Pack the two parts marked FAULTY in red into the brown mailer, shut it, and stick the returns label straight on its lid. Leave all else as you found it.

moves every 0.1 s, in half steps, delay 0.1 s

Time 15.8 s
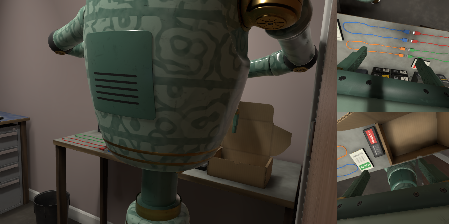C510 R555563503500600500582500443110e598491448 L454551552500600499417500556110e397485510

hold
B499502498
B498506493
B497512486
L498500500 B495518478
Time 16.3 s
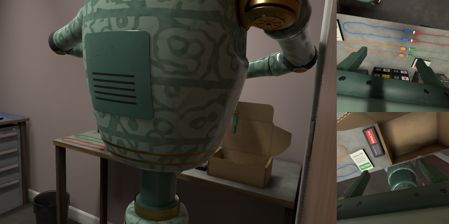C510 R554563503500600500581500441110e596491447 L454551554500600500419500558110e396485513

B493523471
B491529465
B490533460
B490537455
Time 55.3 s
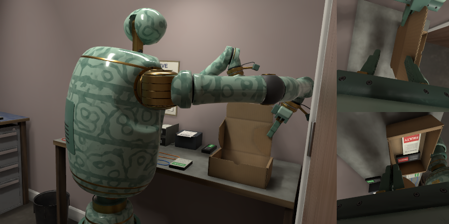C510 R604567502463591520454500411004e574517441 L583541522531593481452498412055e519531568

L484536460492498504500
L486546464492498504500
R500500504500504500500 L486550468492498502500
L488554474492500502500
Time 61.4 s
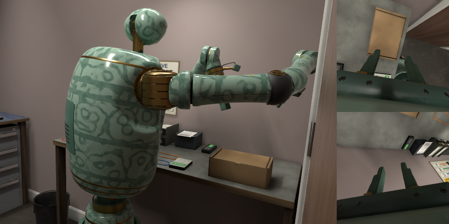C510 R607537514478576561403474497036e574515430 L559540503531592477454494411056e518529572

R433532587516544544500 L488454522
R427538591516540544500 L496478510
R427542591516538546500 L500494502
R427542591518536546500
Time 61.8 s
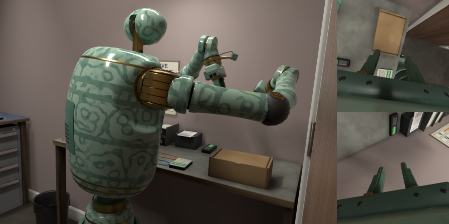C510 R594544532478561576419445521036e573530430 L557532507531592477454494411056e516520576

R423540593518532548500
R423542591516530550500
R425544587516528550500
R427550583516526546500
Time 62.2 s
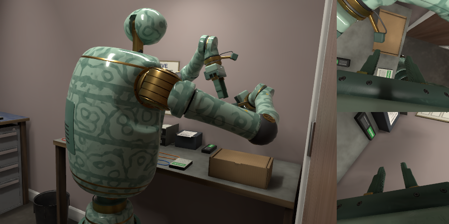C510 R580552551479544587449419529036e570546436 L557532507531592477454494411056e516519576

R427560575514520542500
R426568565514516538500
R430574557512514534500
R436572548510512530500
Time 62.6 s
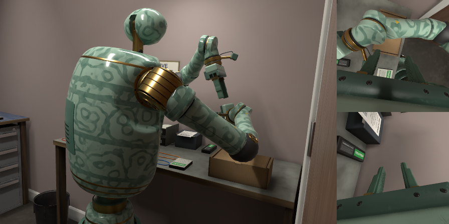C510 R565565566481528594480405525036e560562445 L557532507531592477454494411056e516519576

R448556536508508522500
R464538524504504514500
R482518512502502508500
hold
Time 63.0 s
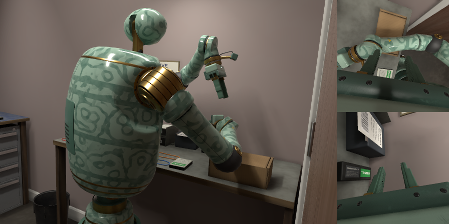C510 R556576573482521596496402521036e550573450 L557532507531592477454494411056e516519576

hold
hold
B497502498
B489507493
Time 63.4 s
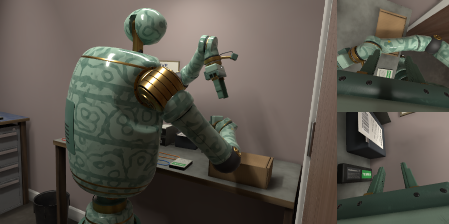C510 R556576573483521596496402521036e549574450 L557532507531592477454494411056e516519576

B477514486
B466520478
B459525472
B454528470
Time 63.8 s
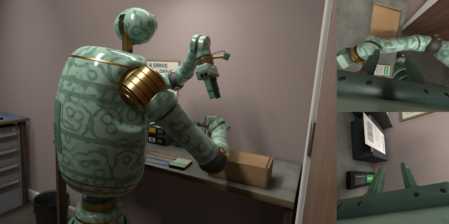C510 R548576569487521597497402521036e538574448 L545532503530592476450494414056e510519575

B453529470
B455527471
L498498500 B462523475
B471518482
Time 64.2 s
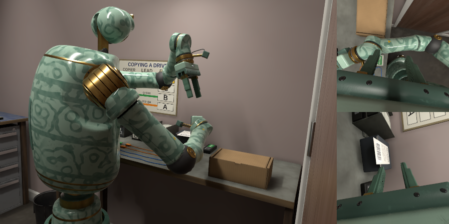C510 R533576563496521598499402521036e513574443 L525532498528592473443494418056e496519572

B483511489
hold
hold
hold
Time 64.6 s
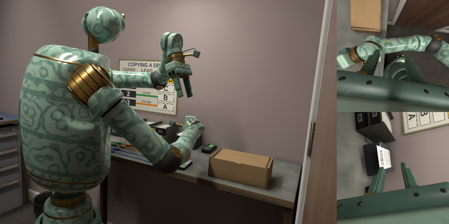C510 R529576562498521598500402521036e503574442 L519532497527592473441494420056e490519572

hold
hold
hold
hold
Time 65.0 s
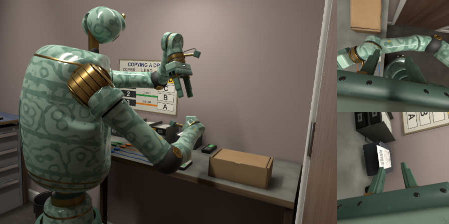C510 R529576562498521598500402521036e503574442 L519532497527592473441494420056e490519572

R498518510
R496540524
R496556538
R498558544
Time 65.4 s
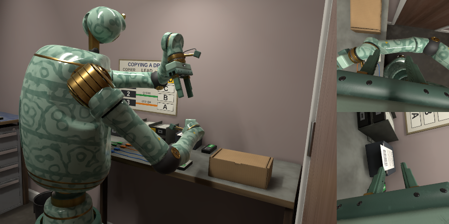C510 R529582565498521598500402521036e501575445 L519532497527592473441494420056e490519572

R498542548
R498522550
R498510540
R498506526
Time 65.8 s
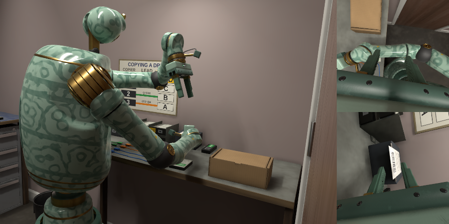C510 R528589576498521598500402521036e497575456 L519532497527592473441494420056e490519572

R500502512
hold
hold
hold
R498500500500500500464
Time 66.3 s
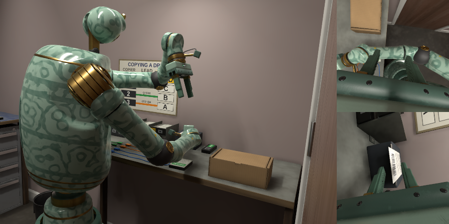C510 R528590578498521598500402521036e496574460 L519532497527592473441494420056e490519572

hold
hold
hold
R500508498
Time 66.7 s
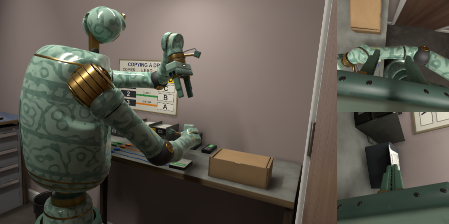C510 R528589578498519598500402519000e496574461 L519532497527592473441494420056e490519572

hold
hold
R500502498
R500492498
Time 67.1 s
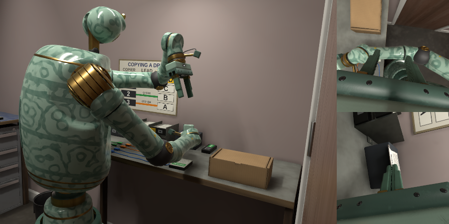C510 R528589578498519598500402519000e496575460 L519532497527592473441494420056e490519572

R500468498
R500446496
R506436486
R516438470498500500500
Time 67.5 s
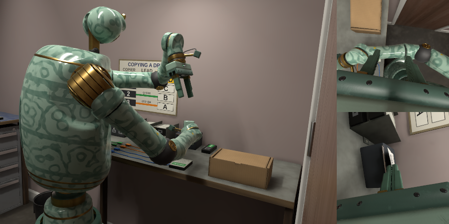C510 R529583578498520598500402520000e499572458 L519532497527592473441494420056e490519572

R532452440498500502500
R545468414498502504500
R555482396496502506500
R559488388496502506500
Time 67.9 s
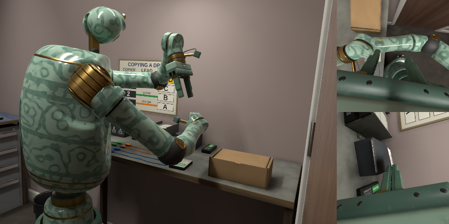C510 R536572564499522597502403522000e507569443 L519532497527592473441494420056e490519572

R561492386498502506500
R561492386498502506500
R561492386496502506500
R561492386496502506500
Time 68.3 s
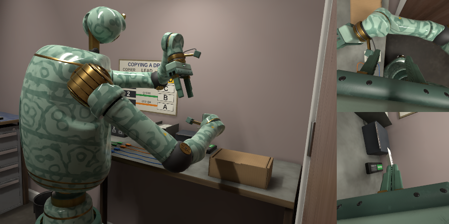C510 R547571543500525597506403525000e509567429 L519532497527592473441494420056e490519572

R561492386498502506500
R561492384498502506500
R561492384496502504500
R563490386496502504500
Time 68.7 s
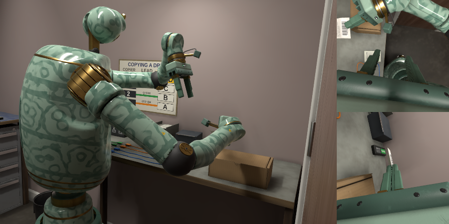C510 R560569519501527596511404527000e509563415 L519532497527592473441494420056e490519572

R561490390496502506500
R555492398
R541494422498500504500
R528494450
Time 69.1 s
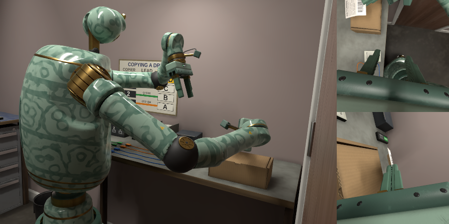C510 R572568496502530595515406530000e510557406 L519532497527592473441494420056e490519572

R512498476
R504498492500502500500
hold
hold
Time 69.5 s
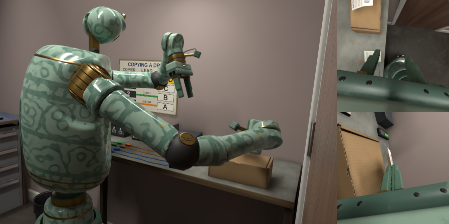C510 R576567489501530595516406530000e511554404 L519532497527592473441494420056e490519572

hold
hold
R498500502
hold
hold
R498500500
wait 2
R498512500494500502500
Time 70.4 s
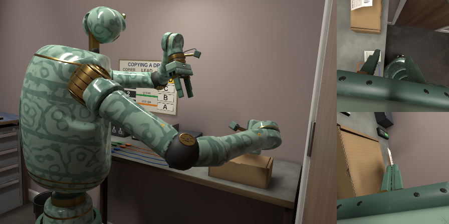C510 R576567489502530595516406530000e510555404 L519532497527592473441494420056e490519572

R496528500488500506500
R496544500478500512500
R494556498468500516500
R494556496456500520500
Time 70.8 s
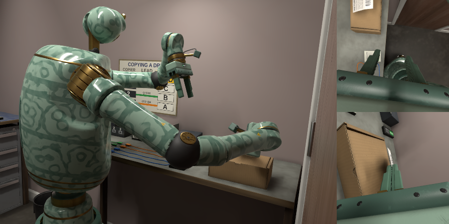C510 R575573489500538592520410537000e511554405 L519532497527592473441494420056e490519572

R494550494452500524500
R496534496458500522500
R498522498468498516500
R498510498482498508500
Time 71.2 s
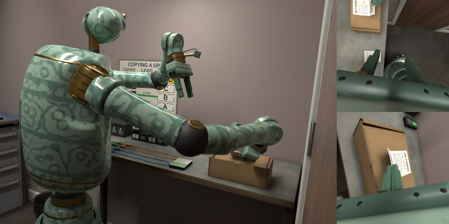C510 R575583488492563577533429562000e516547410 L519532497527592473441494420056e490519572

hold
hold
R500500500500500500500
hold
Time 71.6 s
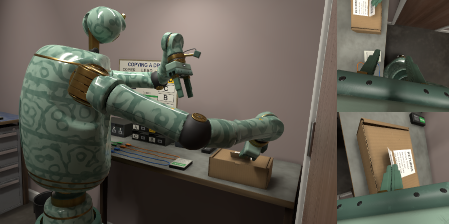C510 R575584488490569572535435567000e518544412 L519532497527592473441494420056e490519572

hold
hold
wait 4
R500500500500500500526
hold
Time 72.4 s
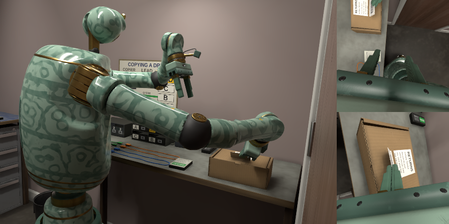C510 R575584488489569572535435567000e518544412 L519532497527592473441494420056e490519572

hold
hold
hold
hold
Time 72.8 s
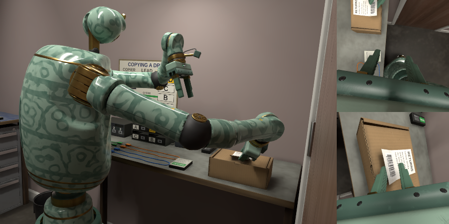C510 R575584488489569572535435567026e518544412 L519532497527592473441494420056e490519572

R498498500
hold
R498500498492500504500
R496504496480500510500
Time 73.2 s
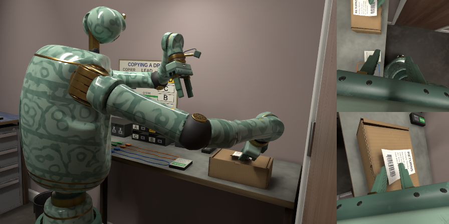C510 R575584488489569572535435567026e518544412 L519532497527592473441494420056e490519572

R494504494474500512500
R492502490474500512500
R492498484478500512500
R490494480484500508500
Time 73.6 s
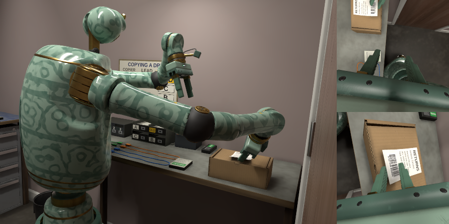C510 R574585487484578561540449576026e521539417 L519532497527592473441494420056e490519572

R490482484490500506500
R492468488
R496470494498500500500
R498484496
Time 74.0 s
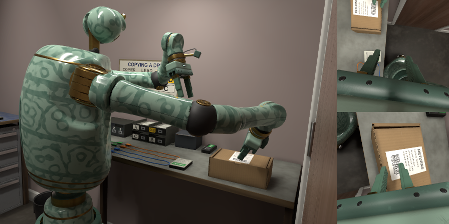C510 R572581483480581554543457580026e522535416 L519532497527592473441494420056e490519572

hold
hold
R498500504502498498500
R496502522506490482500
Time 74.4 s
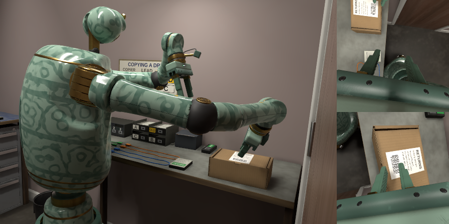C510 R572579483480582554543457580026e522534415 L519532497527592473441494420056e490519572

R496504540512484464500
R502506544514480454500
R506510538514480454500
R506516526510484462500
